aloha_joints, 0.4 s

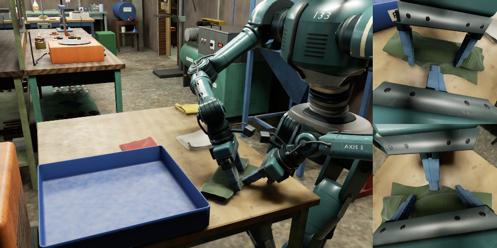R joints 57 8 -83 77 81 -78 -74, 370 76 21, -31 27 -91, 66 75 0, 100. L joints 29 57 -77 123 21 -33 29, 352 96 16, 43 -57 -70, -79 -61 1, 0. Torso joints 434. Base. Camera 891 757 518, -43 -83 -37, -89 45 2
[0.506, 0.989, -1.336, 2.143, 0.364, -0.580, 0.512, 0.00, 1.002, 0.133, -1.440, 1.348, 1.418, -1.362, -1.283, 0.91, 0.434, 0.000, 0.000, 0.000]

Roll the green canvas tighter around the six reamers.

[0.520, 0.987, -1.347, 2.144, 0.389, -0.628, 0.504, 0.02, 1.003, 0.132, -1.440, 1.346, 1.418, -1.363, -1.286, 0.91, 0.433, 0.000, 0.000, 0.000]
